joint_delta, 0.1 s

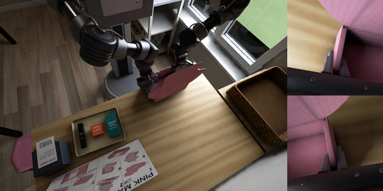R joints 91 -6 -120 100 -66 -30 14, 502 -1 24, 44 2 -90, 4 -100 0, 9. L joints 89 30 -121 120 -62 -43 -2, 498 225 26, 46 2 -89, 4 -100 0, 9. Torso joints 733. Base. Camera 796 -209 720, -38 22 -90, 42 91 4

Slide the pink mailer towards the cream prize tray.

R502539497501519511463491 L496468513464500518492491 B500500500
